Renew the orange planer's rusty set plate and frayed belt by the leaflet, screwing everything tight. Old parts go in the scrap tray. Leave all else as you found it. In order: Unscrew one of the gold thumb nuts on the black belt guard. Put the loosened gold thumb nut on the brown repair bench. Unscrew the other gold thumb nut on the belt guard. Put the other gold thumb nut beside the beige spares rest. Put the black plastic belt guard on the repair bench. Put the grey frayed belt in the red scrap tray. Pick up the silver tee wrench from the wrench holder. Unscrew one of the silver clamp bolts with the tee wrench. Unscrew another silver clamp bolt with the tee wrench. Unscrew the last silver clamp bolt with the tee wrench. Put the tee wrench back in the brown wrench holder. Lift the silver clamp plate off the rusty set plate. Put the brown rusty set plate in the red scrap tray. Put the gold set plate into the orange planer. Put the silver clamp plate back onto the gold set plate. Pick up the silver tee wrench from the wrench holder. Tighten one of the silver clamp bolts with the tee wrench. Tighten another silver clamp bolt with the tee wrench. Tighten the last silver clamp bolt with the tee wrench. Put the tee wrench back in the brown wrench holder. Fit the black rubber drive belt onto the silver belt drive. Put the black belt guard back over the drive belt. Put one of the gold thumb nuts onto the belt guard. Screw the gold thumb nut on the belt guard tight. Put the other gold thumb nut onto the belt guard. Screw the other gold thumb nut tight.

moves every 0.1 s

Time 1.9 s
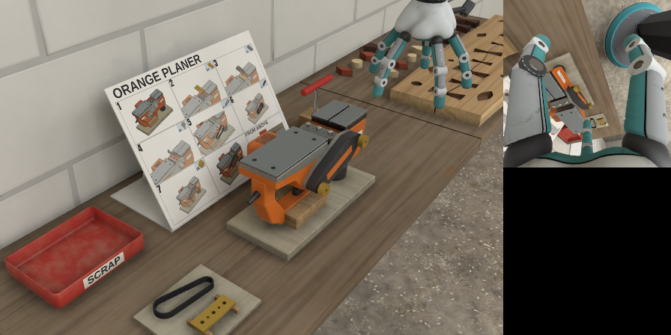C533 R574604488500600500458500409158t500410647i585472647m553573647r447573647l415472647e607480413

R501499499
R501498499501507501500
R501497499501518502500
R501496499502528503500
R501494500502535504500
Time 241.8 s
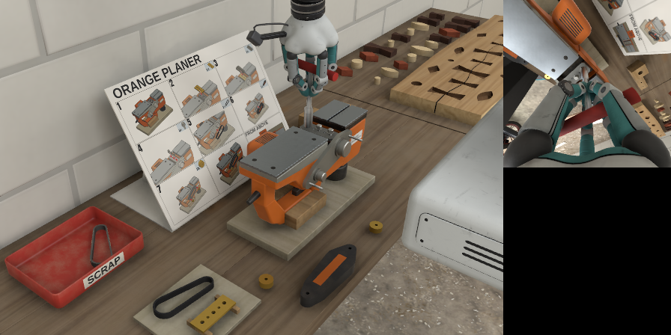C533 R526611496506599512563487576003t500490647i509497648m504507651r494509646l490497647e566478429

R502498499500455500500
R502499499500457500500
R503499499500458500500
R503498499500459500500
R503498499500460500500
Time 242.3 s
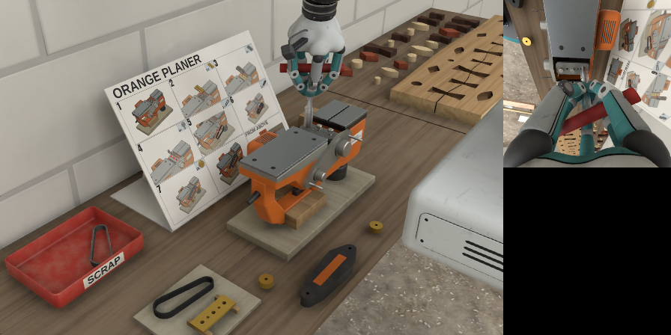C533 R526611496496599514490486599003t500490647i509497648m504507651r494509646l490497647e569477428

R503499500500460500500
R502499500500460500500
R502499500500460500500
R503499500500459500500
R502498500500458500500
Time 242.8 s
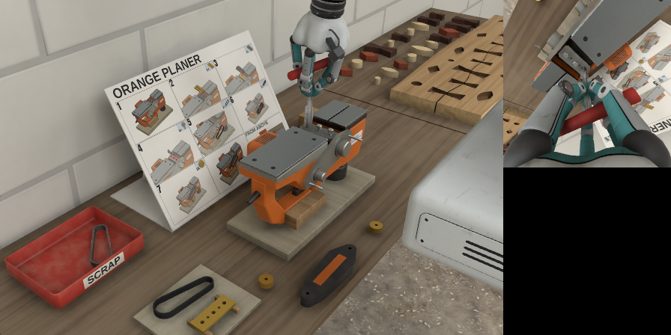C533 R527611496487599507426486566003t500490647i509497648m504507651r494509646l490497647e571477430

R502498501500457500500i476505484r515477479
R502499501500455500500
R502499501500453500500
R502499501501451500500
R501499501501449500500
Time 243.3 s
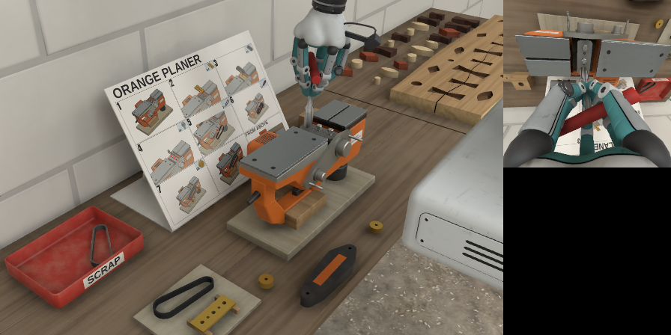C533 R527611496486599495402486489003t500490647i509497648m504507650r494508646l490497647e571479434

R501498501500447500500
R500498502500445500500
R500499502501444500500
R500499501501444500500
R500498500500444500500
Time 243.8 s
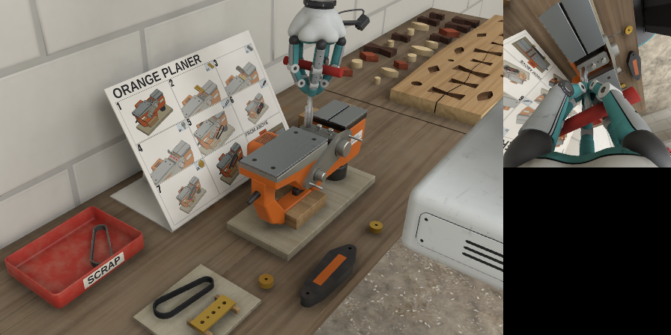C533 R527611497497599486457486411003t500490647i509497648m504507650r494508646l490497647e567482438

R499499500500445500500
R499499500501449500500
R499498500501457501500
R500498499500475501500
hold
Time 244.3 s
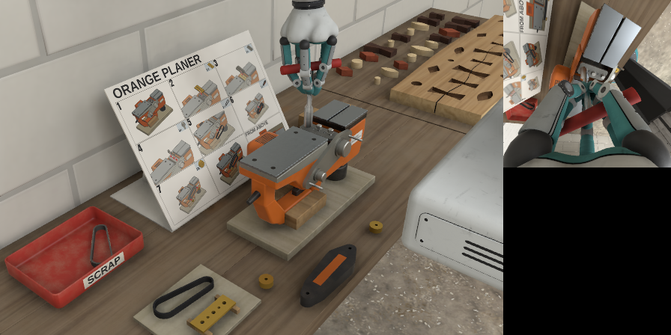C533 R527611497507599488535486407003t500490647i509497648m504507650r494508646l490497647e564484438

R501499500500499500500
hold
Rt500516490i482504489m481472476r511483487l520508487
Rt500505498i495501498m494491495r503495497l506502497
R501498500t500499500i501500500m500500499r500501500l499500500
R501497500m501501498
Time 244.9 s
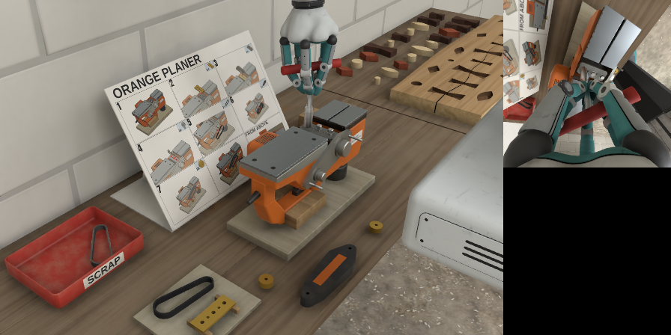C533 R527611497507599488536486408007t500488648i511497649m505509651r493510647l488496648e564484438

R501496500t500500499i500500499r500500499
R501494500t500500499i500500499m501500498r499500499l500500499
R500494500t500497499i502499499m502502498r498502499l497499499
R500494500t500494499i507497499m505506497r495505499l494498499
R500493500t500491500i509497499m508510496r493509500l490497499
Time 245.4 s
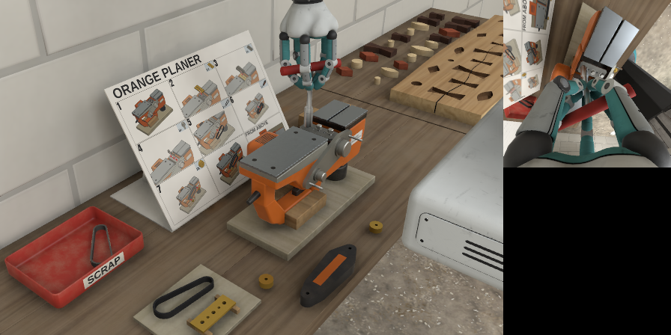C533 R527608498507599488536486408016t500484646i514495647m508513647r490513646l484495646e564483437

R501492500t500490500i511496499m508510498r493510500l490497500
R501492500t500490500i511497499m507509500r494510501l490497500
R500492501t500489500i511497500m506508502r494509501l490497501
R500490502t500489500i511496500m506508501r494509500l489497500
R500485502i509497500m505506500r495507500
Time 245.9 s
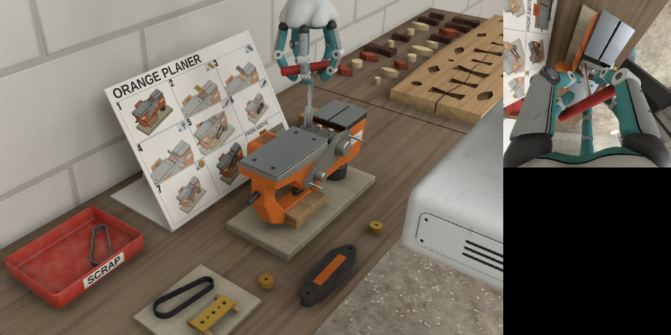C533 R526604498507599488536486408050t500467647i530490647m518526647r480527646l469490646e565482436

R499479503r497503500
R499473503m502502500r499501500l498499500
R499471503500502500500
R500479501501511499500r501499500
R501490499502523497500
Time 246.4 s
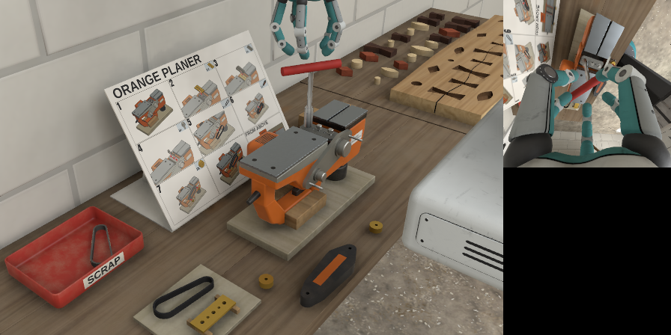C533 R526592500507599488525487404055t500465647i534489646m521529646r479529646l466489646e568479432

R501497498503537496500
R501499498504546496500
R502499498504550495500
R502499498504552495500
R502500497504552495500
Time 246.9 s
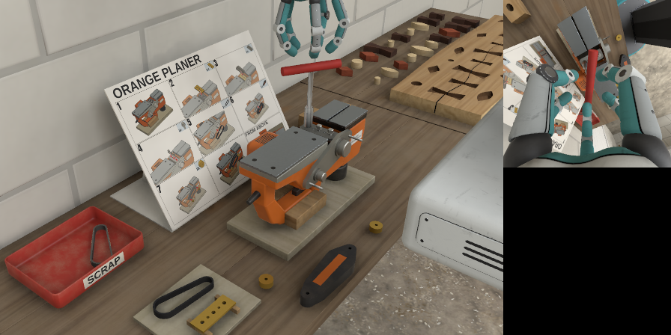C533 R526592499506599490442495419055t500465647i534489646m521529646r479528646l466489646e569478431

R502500497504551496500
R502499498504551496500
R502499498504552496500
R502500498504552496500
R502500498503552497500
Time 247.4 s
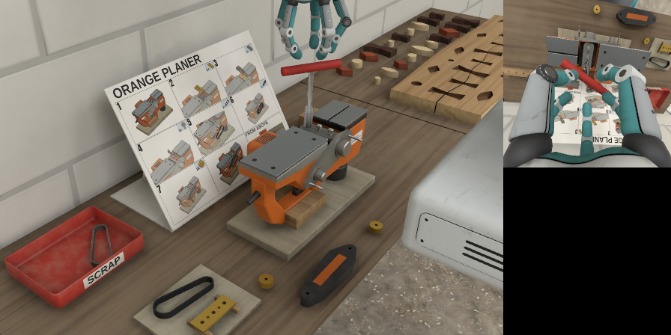C533 R526592498505600492400505501055t500465647i534489646m521529646r479528646l466489646e570477429

R501499498503552497500
R502499498503552497500
R502499497503551497500
R502499497503551497500
R501499498503552498500
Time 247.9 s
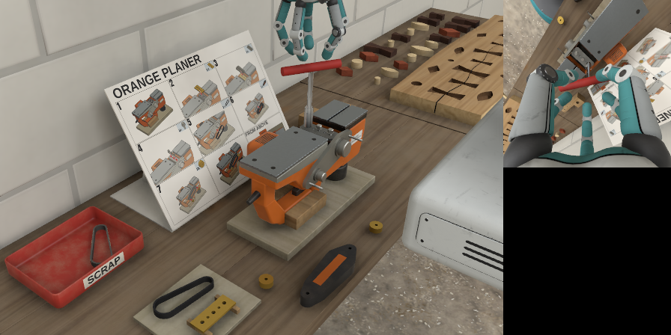C533 R527592497504600494444507582055t500465647i534489646m521529646r479528646l466489646e570476428

R501499498503552498500
R502500498502552498500
R502500497502552499500
R502500497503552499500
R502499498502551498500
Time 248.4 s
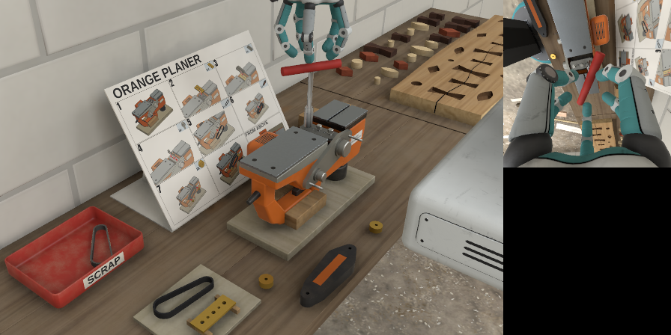C533 R527592496502600496536503593055t500465647i534489646m521529646r479528646l466489646e571475426

R502499498502551499500
R502499498502552499500
R502499497502552499500
R502499498502552500500
R502499498502552500500
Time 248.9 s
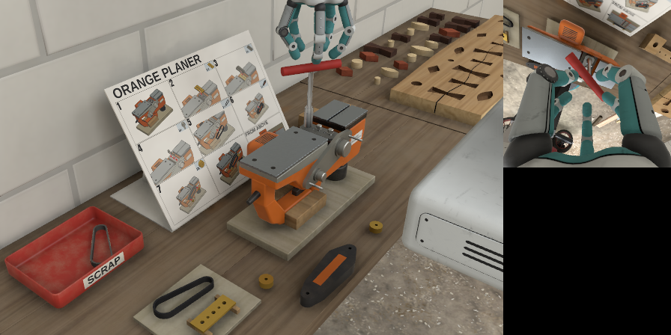C533 R527592495501600498597500524055t500465647i534489646m521529646r479528646l466489646e572474424

R502500498501552500500
R502500497501552500500
R502499498501552500500
R501503498501540500500
R501511499501520500500
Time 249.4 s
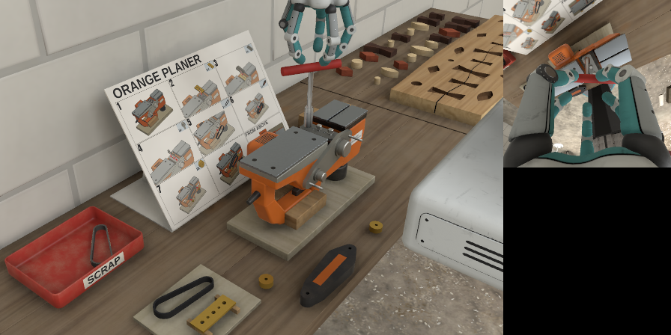C533 R528594494500600500583500444055t500465647i534489646m521529646r479528646l466489646e573473423

R501519499
R501525499
R501522499
R501511500
hold
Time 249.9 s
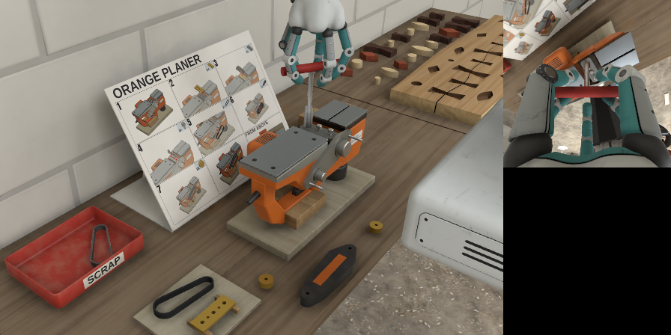C533 R527603495500600500582500443055t500465647i534489646m521529646r479528646l466489646e570476428

hold
R502498500500481501500
R503499501500462501500
R504499502500453500500
R504499503500450500500
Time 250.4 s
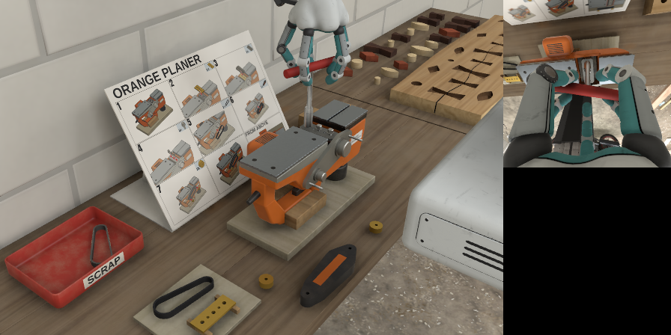C533 R528603495500600500600500494055t500465647i534489646m521529646r479528646l466489646e570476428

R504499503500449500500
R503499503500449500500
R502499504501448500500
R501499504501447500500
R500499503500446500500
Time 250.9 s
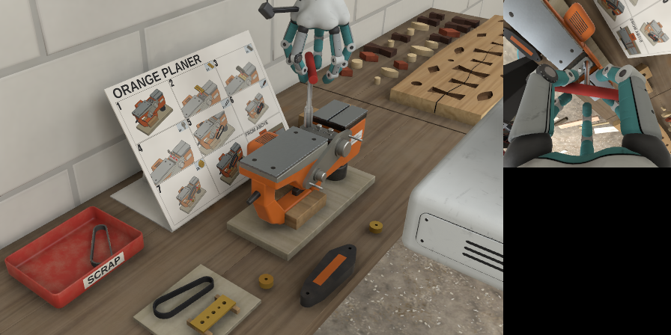C533 R529603497500600500569500572055t500465647i534489646m521529646r479528646l466489646e571476429

R499499503500446500500
R498500503500446500500
R498500502500446500500
R498499501500446500500
R497498501500446500500
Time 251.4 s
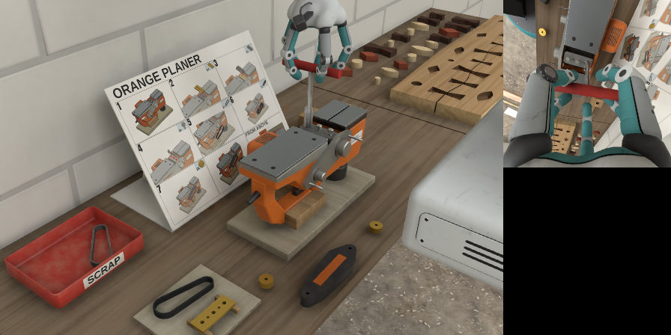C533 R528603499500600500467500594055t500465647i534489646m521529646r479528646l466489646e570477430

R497499500500446500500
R497499499500446500500
R497499498500446500500
R497499498500446500500
R498499497500446500500
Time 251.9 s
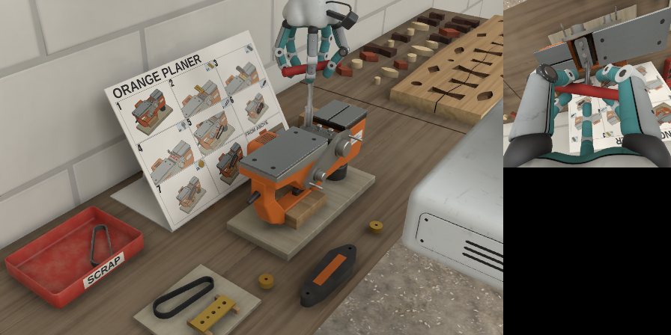C533 R525603498500600500403500523055t500465647i534489646m521529646r479528646l466489646e569478430

R499499497500446500500
R499499496500446501500
R499499495500446501500
R500499495501446500500
R502499496501446500500
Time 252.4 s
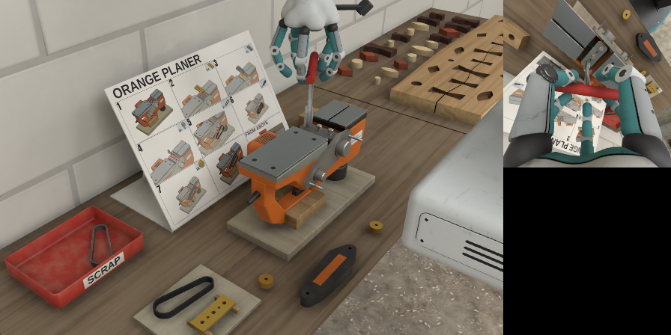C533 R525603496500600500428500431055t500465647i534489646m521529646r479528646l466489646e569477429

R503499496500446500500
R503499496500446500500
R503500496500446500500
R504499497500448500500
R505499498500452500500
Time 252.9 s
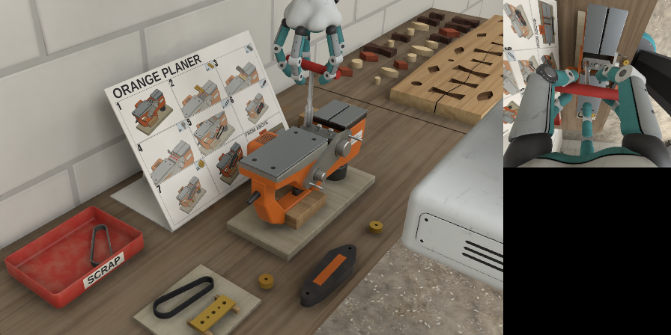C533 R526603495500600500517500401055t500465647i534489646m521529646r479528646l466489646e569476428

R504499498500466501500
R502499499500484501500
R501499500
hold
hold
R501488500
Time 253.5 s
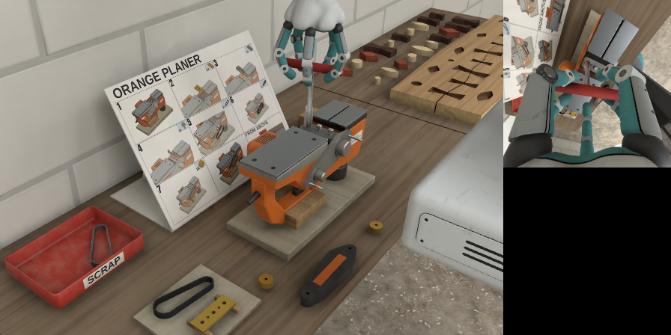C533 R526603494499600500539500408055t500465647i534489646m521529646r479528646l466489646e570476428

R501470499
R501467499500507500500
R502481499500518500500
R501494501500531500500
R501498502500544500500
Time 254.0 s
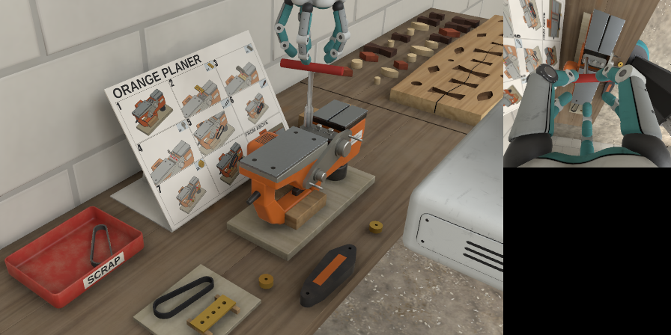C533 R526592495499600500514500401055t500465647i534489646m521529646r479528646l466489646e573473423

R501499501499551500500
R502499501499553500500
R502499501500553500500
R502500501500554500500
R501500500500554500500
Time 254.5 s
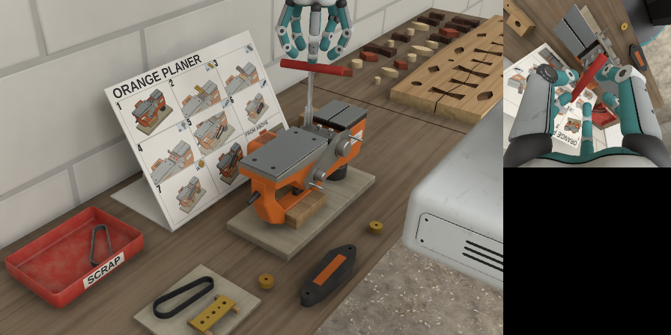C533 R527592495499600500426500432055t500465647i534489646m521529646r479528646l466489646e573474423

R501499501500553500500
R501499501500553500500
R502499501499553500500
R502499501499554500500
R502499501500554500500
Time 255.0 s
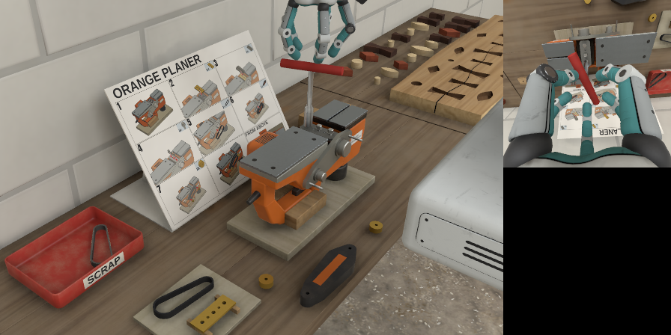C533 R527592496500600500403500524055t500465647i534489646m521529646r479528646l466489646e573474424

R502500501500553500500
R502500501500553500500
R501499501500554500500
R501499500500554500500
R502499500500553501500
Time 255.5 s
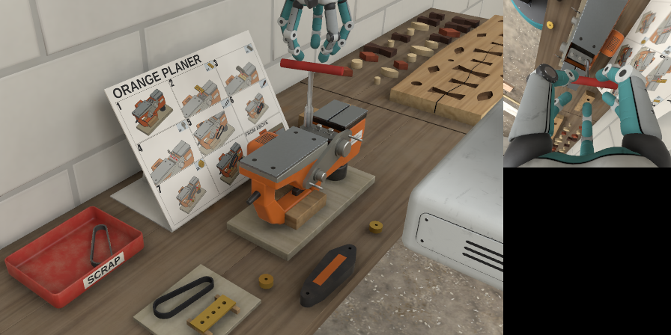C533 R527592497500600500467500595055t500465647i534489646m521529646r479528646l466489646e573474424

R502499501500553501500
R502499501500553500500
R502500501499553500500
R501500501500553500500
R501499501500554500500
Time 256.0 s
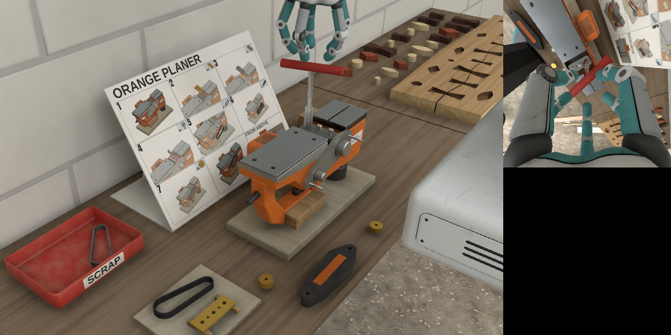C533 R527592497500600500561500580055t500465647i534489646m521529646r479528646l466489646e573474425

R501499501500554500500
R502499501500553500500
R502499501500553500500
R502499501500553500500
R502499501500554500500
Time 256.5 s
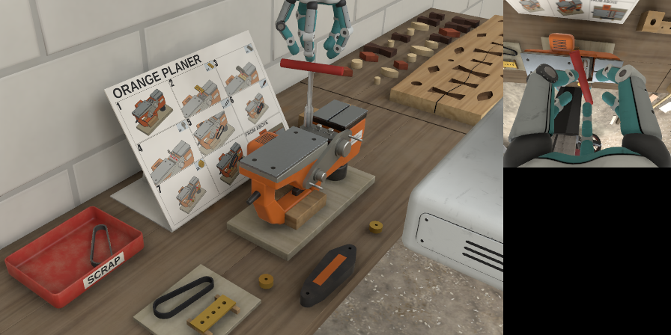C533 R528592498500600500600500493055t500465647i534489646m521529646r479528646l466489646e573474425

R501499500500554500500
R501500500500550500500
R501507500500531500500
R501515500
R501523500
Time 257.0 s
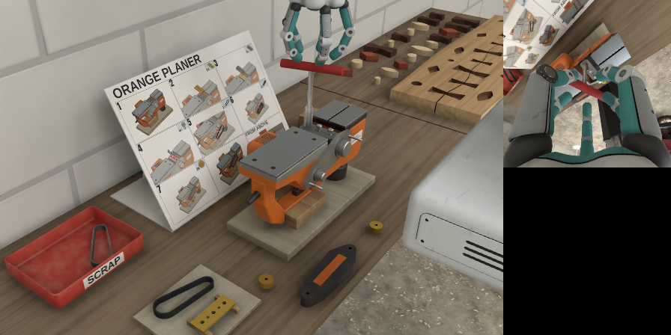C533 R528594499500600500573500432055t500465647i534489646m521529646r479528646l466489646e572475427

R501525500501497500500
R500516500501481501500
R498505499500463501500
R498499499500452500500
R497499499500447500500
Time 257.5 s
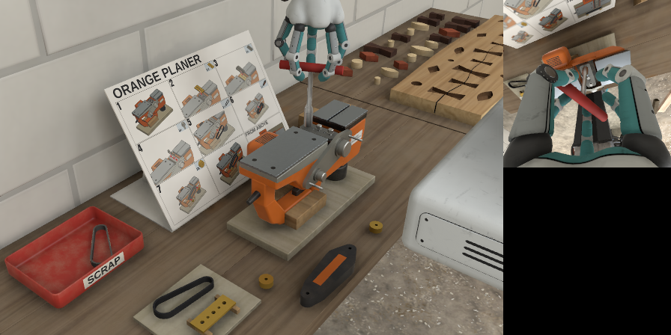C533 R527603499500600500596500472055t500465647i534489646m521529646r479528646l466489646e569477430

R497499498500445500500
R497499498500445500500
R498499497501445501500
R498499496500445501500
R499499496500446500500
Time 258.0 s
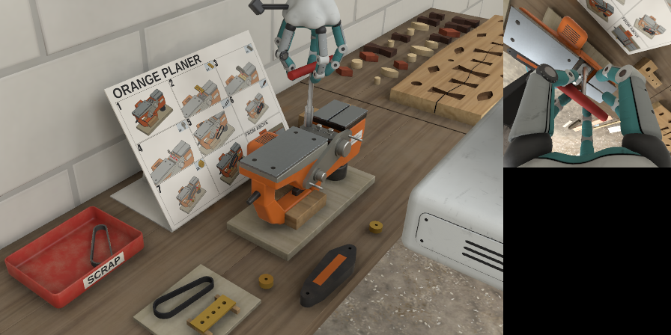C533 R525603498499600500575500567055t500465647i534489646m521529646r479528646l466489646e569477430

R500499496500446500500
R501499496500447500500
R502499495500448500500
R502499495500448500500
R503499496500447500500
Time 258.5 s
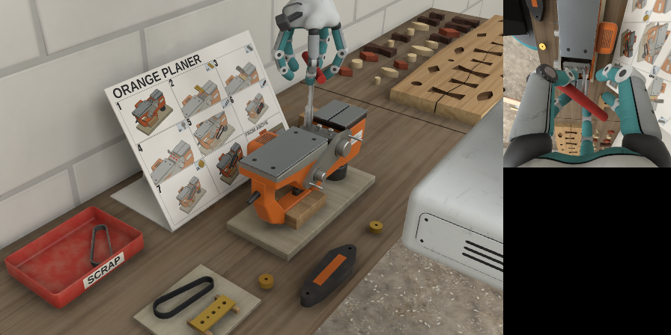C533 R525603495500600500486500599055t500465647i534489646m521529646r479528646l466489646e569477429

R504499497500447500500
R504500498500447501500
R504500498500448501500
R505499498501448500500
R505499499501447500500
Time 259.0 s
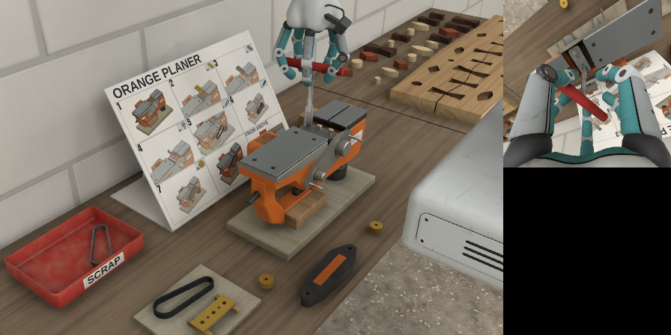C533 R526603494499600500415500553055t500465647i534489646m521529646r479528646l466489646e570476428

R505499500500447500500
R505499501500447500500
R505499502500447500500
R504499502501448500500
R503499503501448500500
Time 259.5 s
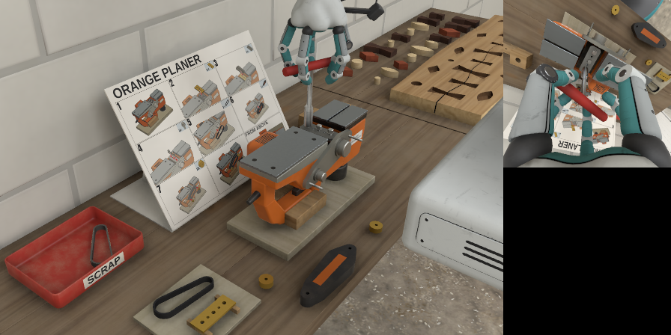C533 R528603495500600500413500450055t500465647i534489646m521529646r479528646l466489646e571476428

R503499503500447500500
R503499503500447500500
R502499504500448500500
R501499503501448500500
R500499503500450500500
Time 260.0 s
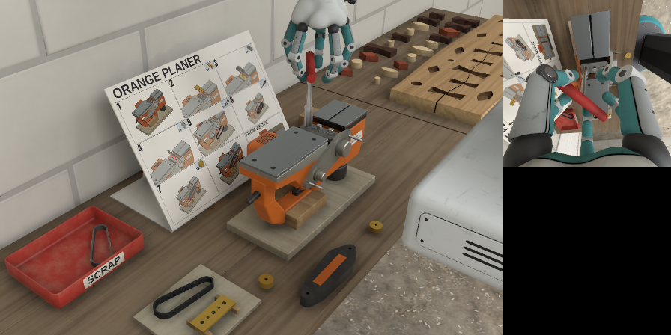C533 R529603497500600500492500400055t500465647i534489646m521529646r479528646l466489646e571476429

R499499502500454500500
R500499502500470501500
hold
R501499499500498500500
hold
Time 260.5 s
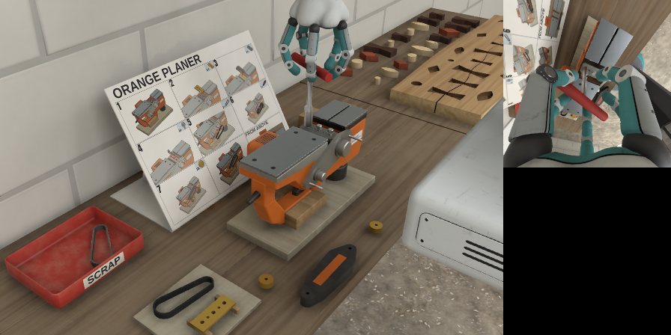C533 R529602498500600500536500407055t500465647i534489646m521529646r479528646l466489646e570477429

hold
hold
R501481500
R501465500500502500500
R501470499500511500500
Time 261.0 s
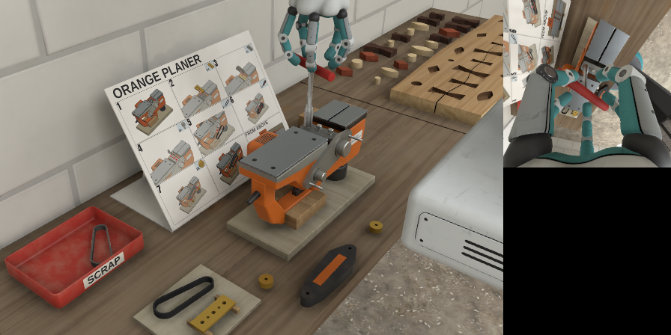C533 R528595498500600500535500406055t500465647i534489646m521529646r479528646l466489646e572475426

R501487498500523500500
R500497500500537500500
R500499500500547500500
R500499499500552500500
R500499498500553500500
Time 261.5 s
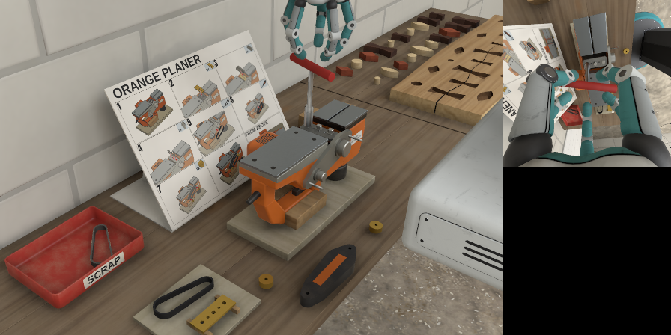C533 R528592498500600500467500406055t500465647i534489646m521529646r479528646l466489646e573474425

R500499498500554500500
R500499499500554500500
R500499499499553500500
R500500499499553501500
R500500499500554500500
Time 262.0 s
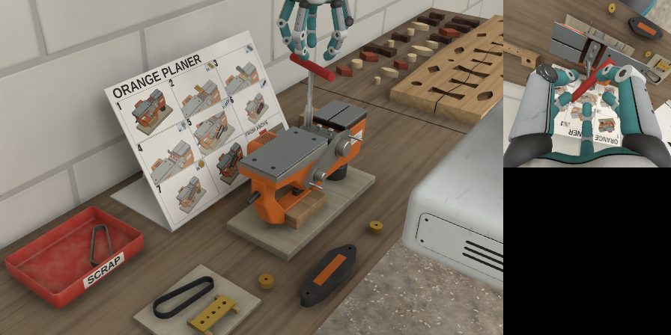C533 R527592497500600500403500476055t500465647i534489646m521529646r479528646l466489646e573474425

R500499499500554500500
R499499498500553500500
R500499498500553500500
R500499499500553500500
R500499499500554500500
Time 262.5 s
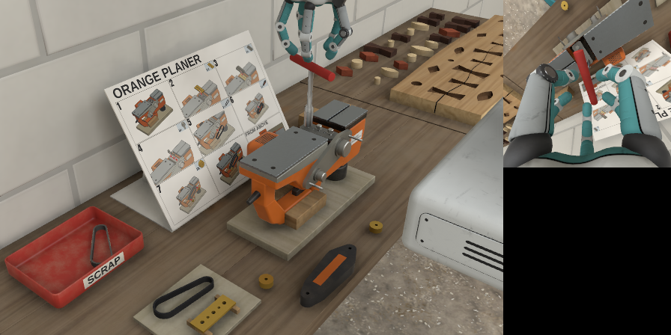C533 R527592497500600500426500568055t500465647i534489646m521529646r479528646l466489646e573474424

R500499499500554500500
R500499499500553501500
R500500499500553501500
R500500499499553500500
R500499499499553500500
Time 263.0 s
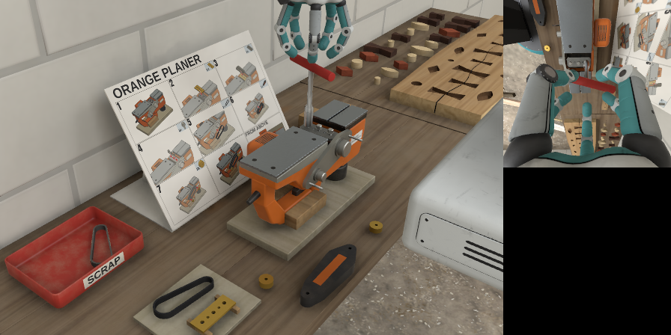C533 R526592497500600500516500599055t500465647i534489646m521529646r479528646l466489646e572474424

R500499499500553500500
R500499498500554500500
R500499498500554500500
R500499499500553500500
R500499499500553500500
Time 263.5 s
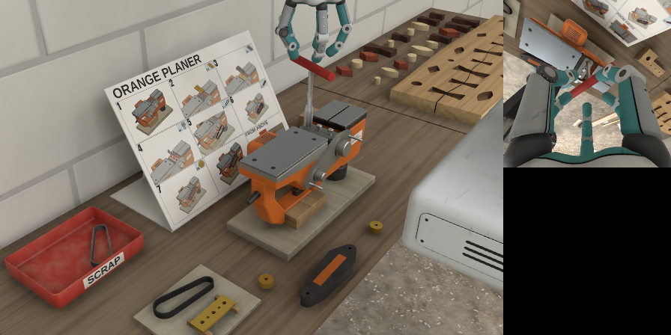C533 R526592496500600500591500540055t500465647i534489646m521529646r479528646l466489646e572474424

R500499499500553500500
R500499498500554500500
R499499498500554500500
R499499499500553500500
R500503499500543500500
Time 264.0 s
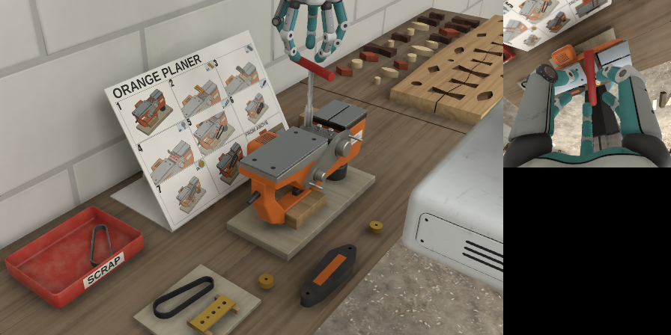C533 R525592496500600500584500446055t500465647i534489646m521529646r479528646l466489646e572474424

R501510499500523500500
R501518499
R501525500
R502523499500491500500
R503512498500473500500
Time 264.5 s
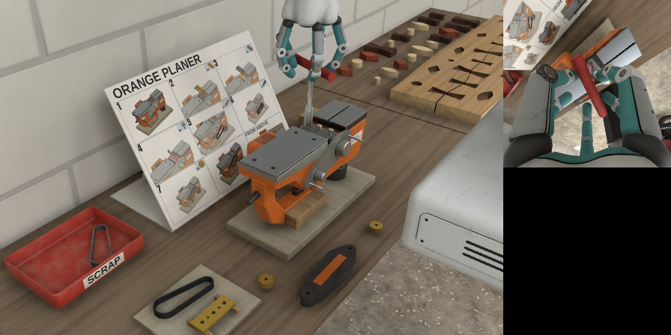C533 R525602495500600499574499433055t500465647i534489646m521529646r479528646l466489646e569477428

R504502497501458501500
R504499497501450501500
R505499497500448500500
R505499499500447500500
R505499500500447500500
